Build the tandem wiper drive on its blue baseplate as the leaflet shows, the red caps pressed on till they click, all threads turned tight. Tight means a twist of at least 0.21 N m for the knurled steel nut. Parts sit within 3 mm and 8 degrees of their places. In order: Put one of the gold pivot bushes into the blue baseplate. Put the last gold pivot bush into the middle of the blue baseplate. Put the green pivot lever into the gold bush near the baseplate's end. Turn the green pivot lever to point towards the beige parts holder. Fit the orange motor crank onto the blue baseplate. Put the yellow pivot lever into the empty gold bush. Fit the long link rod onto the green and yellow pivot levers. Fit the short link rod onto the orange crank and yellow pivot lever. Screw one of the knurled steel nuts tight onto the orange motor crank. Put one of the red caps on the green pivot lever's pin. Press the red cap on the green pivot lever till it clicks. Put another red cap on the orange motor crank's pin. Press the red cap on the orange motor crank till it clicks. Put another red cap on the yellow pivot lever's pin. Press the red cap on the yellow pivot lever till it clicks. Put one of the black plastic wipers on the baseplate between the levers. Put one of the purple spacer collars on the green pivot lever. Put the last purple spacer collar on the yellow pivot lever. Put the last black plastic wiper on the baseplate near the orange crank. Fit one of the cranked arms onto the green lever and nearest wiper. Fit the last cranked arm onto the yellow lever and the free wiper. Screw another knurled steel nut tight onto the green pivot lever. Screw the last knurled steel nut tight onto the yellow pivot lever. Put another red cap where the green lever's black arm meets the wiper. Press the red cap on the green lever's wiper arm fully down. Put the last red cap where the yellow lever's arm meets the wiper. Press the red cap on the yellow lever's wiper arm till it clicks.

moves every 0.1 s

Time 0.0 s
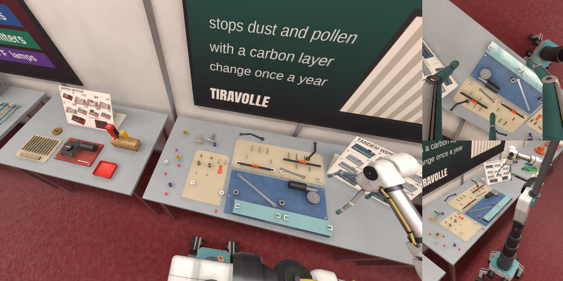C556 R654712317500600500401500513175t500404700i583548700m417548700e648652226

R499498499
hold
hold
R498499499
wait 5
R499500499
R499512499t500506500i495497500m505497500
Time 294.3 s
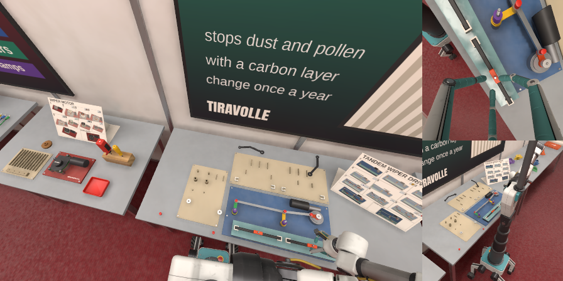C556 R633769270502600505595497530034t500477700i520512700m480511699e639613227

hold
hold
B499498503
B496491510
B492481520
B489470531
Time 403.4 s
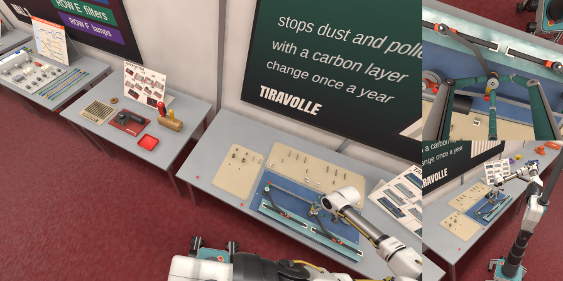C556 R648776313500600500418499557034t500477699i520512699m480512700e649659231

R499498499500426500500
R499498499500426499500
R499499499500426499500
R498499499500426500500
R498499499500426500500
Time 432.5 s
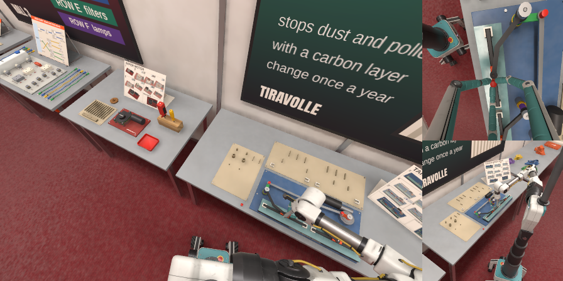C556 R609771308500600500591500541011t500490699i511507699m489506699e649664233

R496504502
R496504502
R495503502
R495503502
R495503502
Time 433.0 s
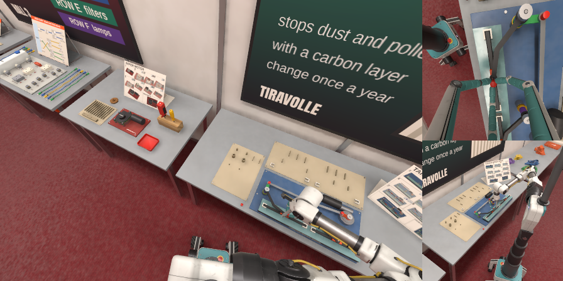C556 R608773310500600500591500541011t500490699i510507699m488506699e649667234

R496504502
R496504501
R497505501
R498505500
R499505500i492496497m510496497
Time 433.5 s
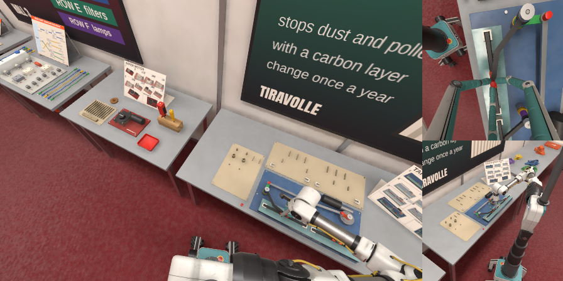C556 R607776310500600500591500541011t500490699i510507699m488506699e648670235

R499505499
R499504499
hold
R499499499
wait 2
Rm509494496
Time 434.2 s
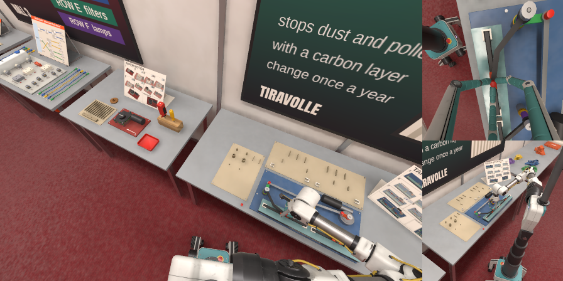C556 R607777310500600500591500541011t500490699i511507699m489507699e648671236

hold
hold
hold
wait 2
Rt500503499i496498498m505498498
Rt500501500i499500500m501500500
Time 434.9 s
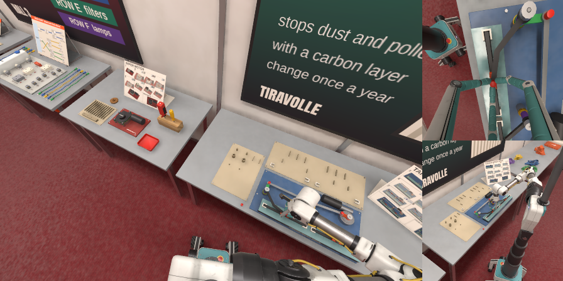C556 R607777310500600500591500541011t500490699i511507699m489506699e648671236

Rt500499500i501500500m499500500
Rt500498500i501501500m499500500
Rt500498500i502501500m498501500
Rt500497500i502502500m498501500
Rt500493500i505503500m495503500
Rt500493500i504502500
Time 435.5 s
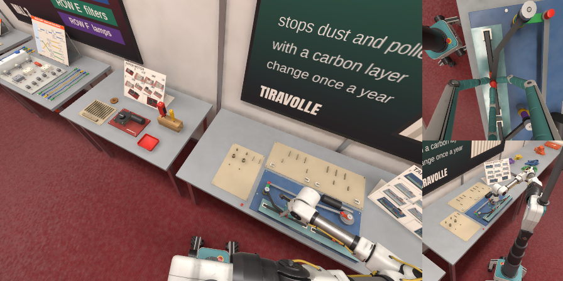C556 R607777310500600500591500541020t500485699i515509699m485508699e648671236

hold
hold
R498494500t500499500
R497487500
R494483503
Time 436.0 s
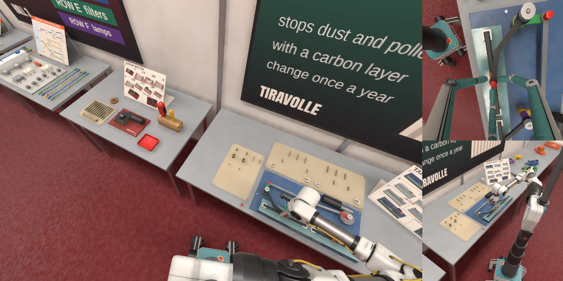C556 R607775310500600500591500541028t500480699i517510699m482510699e648670235

R489487507
R487495509
R489502507
R493506504
R496508501501500499500
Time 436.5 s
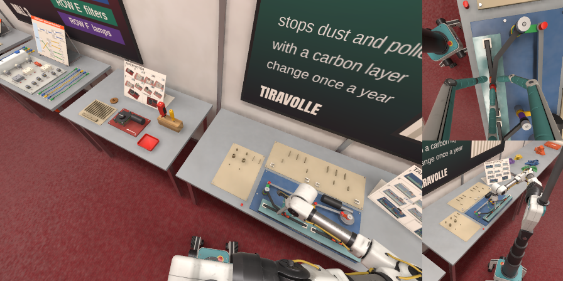C556 R603773313500600500591500541028t500479699i517510699m482510699e648674238

R497508500
R498509499m501500501
Rm501500502
R498507499
R497502499m501501503
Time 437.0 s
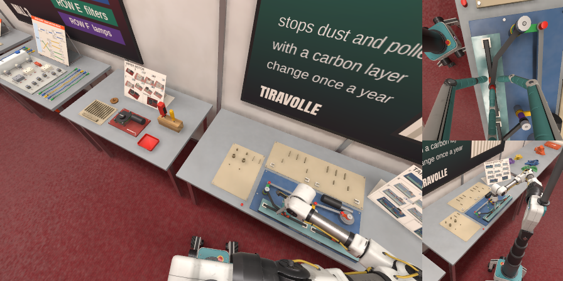C556 R604774314502600500591498541028t500479699i517510699m482509697e648676239

R497495499m501501504
R498491500m501501504
R499492500
hold
Rm500500498
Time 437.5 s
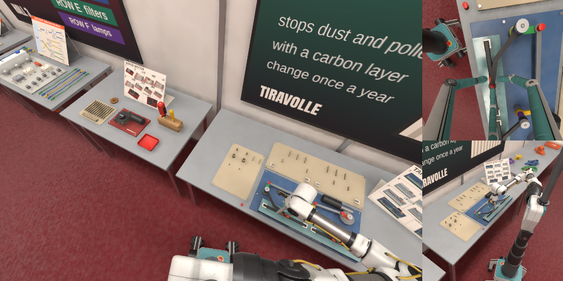C556 R603772314501600500591499541028t500479699i517510699m483511701e648674238

hold
hold
R493490503500499500500m499500500
R486484510500496500500
R470487523500489500500
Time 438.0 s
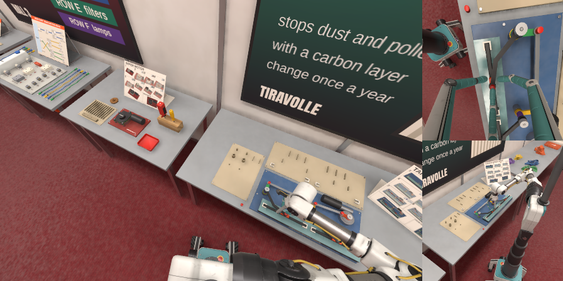C556 R602770315500600501591499542028t500479699i517510699m482511699e647675239

R455499533500483500500
R439512534500479500500
R430520528500478500500
R425525516500478500500e466555544
R424528508500478499500e464549539
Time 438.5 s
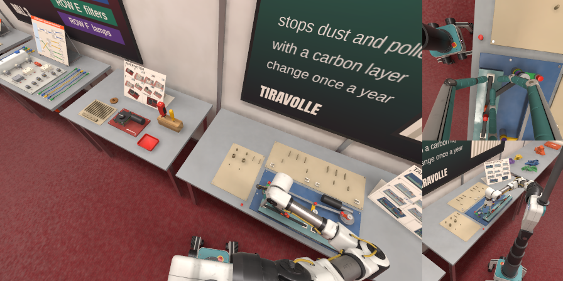C557 R578774326500600500575500566028t500479699i517510699m482510700e637699257

R427529504501479499500e463543535
R432527502501481500500
R446521501501484500500
R461515500500489500500
R478508500500494500500
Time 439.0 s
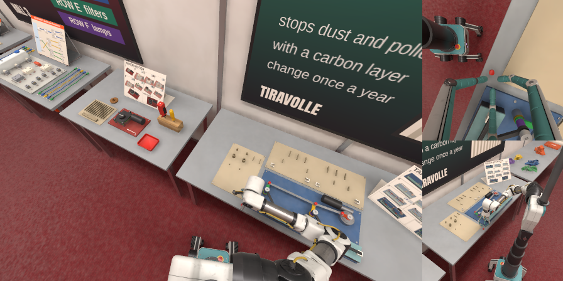C557 R553785328501600500556499583028t500479699i517510699m482510700e623714269

hold
hold
hold
R498505498500499501500
R497511498
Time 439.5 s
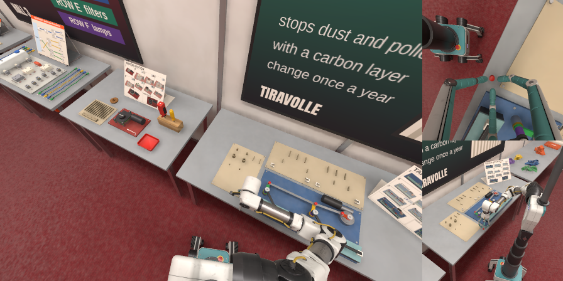C557 R550787328500600500554500584028t500479699i517510699m482510700e621716270

R497516497
R497516498
R498515498
R499512499
R500508499
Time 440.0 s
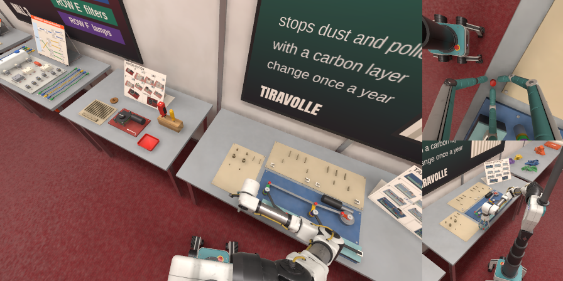C557 R550793327500600500553500585028t500479699i517510699m482510700e620718269

hold
hold
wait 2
Rt500504500i497498500m504497500
hold
Rt500504500i497498500m504497500
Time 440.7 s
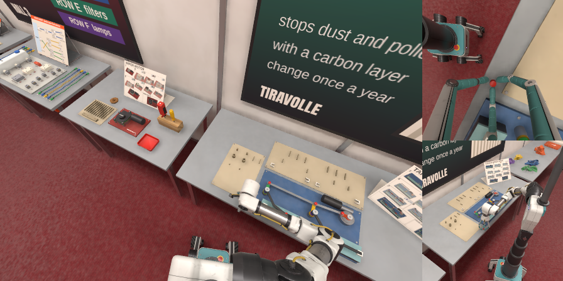C557 R550794327500600500553500585021t500483699i515508699m485508700e620718269

Rt500504500i497498500m505498500
Rt500504500i497498500m505498500
Rt500504500i497498500m505498500
Rt500504500i497498500m505497500
Rt500502499i497499499m504498498
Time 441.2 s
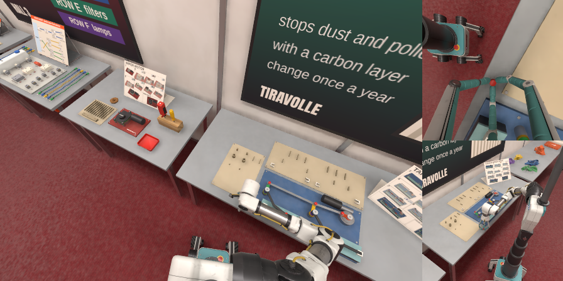C557 R550794327500600500553500585013t500487700i512507700m490506700e620718269

Rt500505498i492496497m509495496
Rt500506498i491495497
Rt500506498
hold
Ri492496497
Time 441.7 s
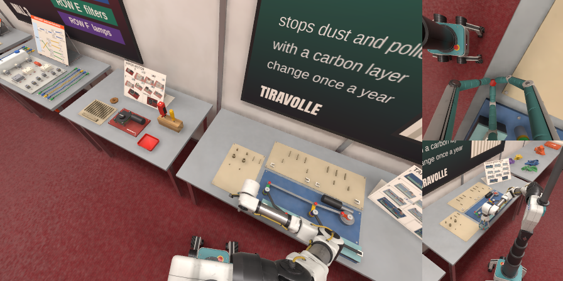C557 R550794327499600500553500585012t500488699i512506699m491506699e620718269

hold
hold
R502487499
R509475498500502500500
R527465497501505500500
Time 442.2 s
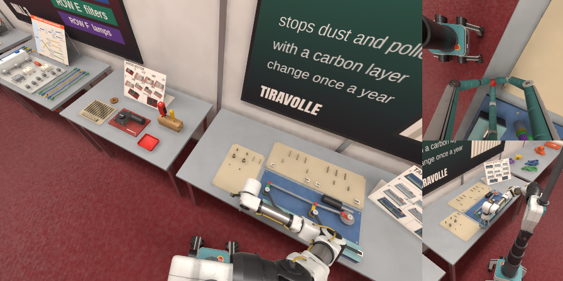C557 R552789327499600500554500584012t500488699i512507699m491506699e621717268

R545463494500509500500e536465479
R560463492500512500500e542455471
R567463491500513500500e543448466
R570464489500514499500e541444461
R570465487500514499500
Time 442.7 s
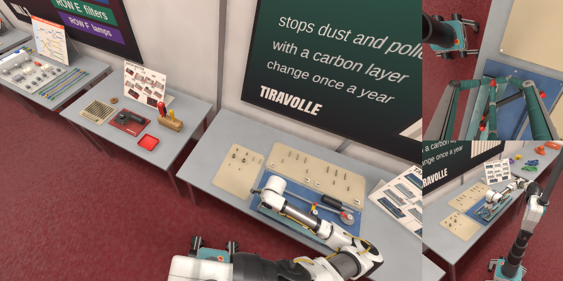C557 R578775324500600501568499573012t500488699i512507699m491506699e637699257

R570469483499514500500
R571474479499514500500
R572480474499515500500
R571485469500517499500
R570491465500517499500
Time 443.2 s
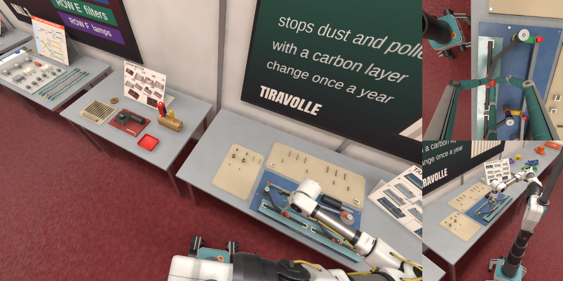C556 R608766314500600500583500556012t500488699i512507699m491506699e648671238

R568496461500517499500
R567501459500517500500
R566504456500517500500e493437472
R565505455500517500500e491447475
R565505455500517500500
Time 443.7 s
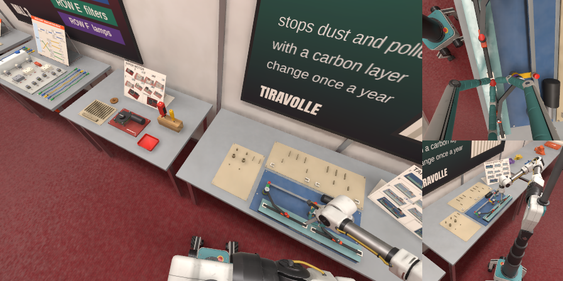C556 R636767297500600500594500534012t500488699i512507699m491506699e647642224

R566505455500516499500
R565506455500516499500
R562506457500516499500i492495496m508496497
R557505460500515499500
R545503468500512499500
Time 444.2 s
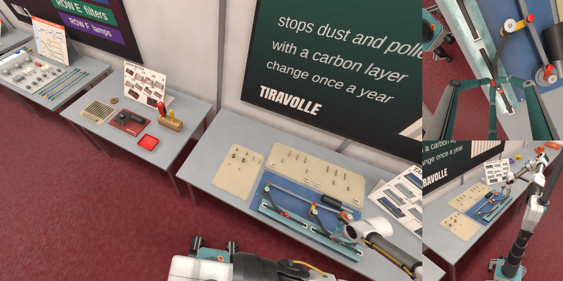C556 R663770279500600500599500512012t500488699i512506698m491506699e644630219

R532502477500508499500
R517500487
hold
hold
hold
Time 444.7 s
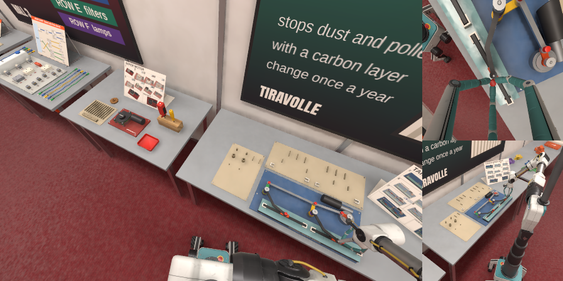C556 R669771275501600500600499507012t500488699i512506698m491506699e643629218

R498499499
hold
hold
R498499499
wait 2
R498500500500500501500
R498502502501500502500i491496497
R498503503502500503500
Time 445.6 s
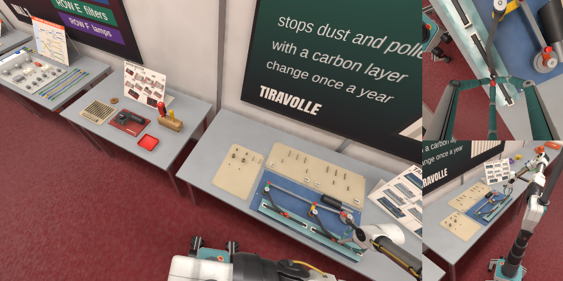C556 R669772275499600501600501507012t500488699i512506698m491506699e643629218

R498504503503500503500
R498504503502500503500
R498504503502500503500
R498504503502501503500
R498504502
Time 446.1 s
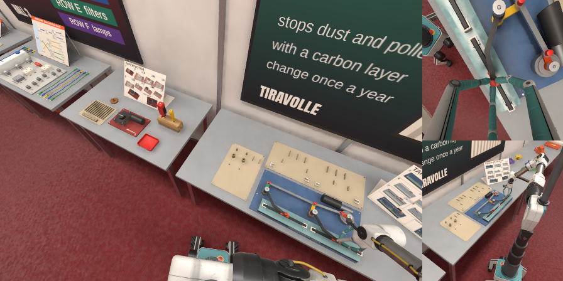C556 R668774277495600504600505506012t500488699i512506698m491506699e644631218

R498505501501500501500
R498505501
R499505500
R499505500
R499504499
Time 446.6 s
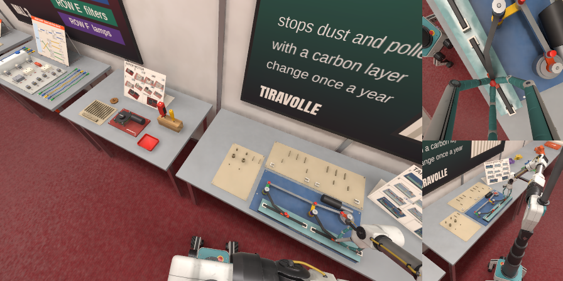C556 R668776278494600504600506507012t500488699i512506698m491506699e644634219

hold
R498498499
hold
hold
hold
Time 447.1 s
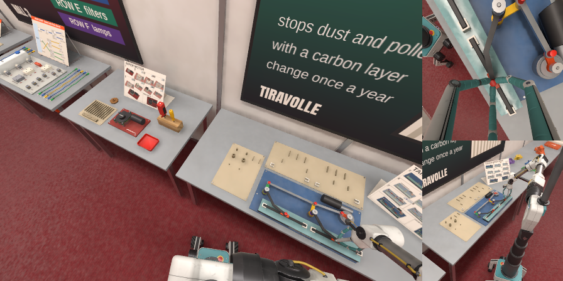C556 R668776277494600504600506507012t500488699i512506698m491506699e644634219

hold
hold
Rt500504499i493497498m506497498
Rt500501499i497499499m502499499
Rt500499500i501500500m499500500
Rt500499500i501500500m499501500
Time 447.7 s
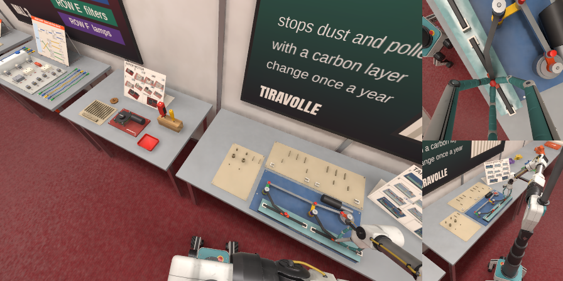C556 R668776277494600504600506507013t500487699i512507699m489506699e644634219

Rt500498500i502501500m499501500
Rt500498500i502501500m498501500
Rt500495500i504503500m495503500
Rt500495500m495503500
Rm496502500
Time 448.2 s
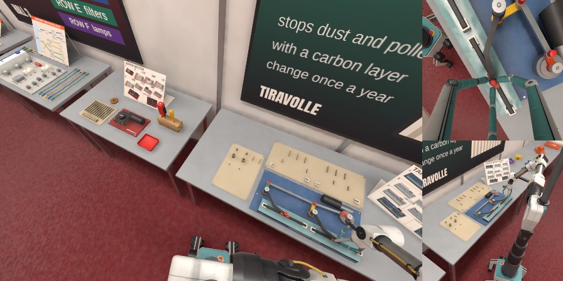C556 R668776277494600504600506507024t500482699i516510699m485509699e644634219

Rt500498500m498501500
Rt500499501i501500501
R498492499
R496485497500500499500
R493485492498500497500
R490491488496500494500
